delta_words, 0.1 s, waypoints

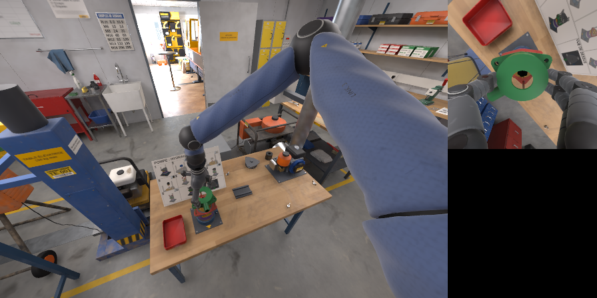R -108 655 435, 1 100 0, 28 0 96, 91, tips 0 -58 177, 15 56 178, -15 55 178. Base. Camera 883, 0 64 77, 100 0 0

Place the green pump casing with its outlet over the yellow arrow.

R right 1 down 3 tipaway 0 close 15t500522498i500482499m500484499 B499500500
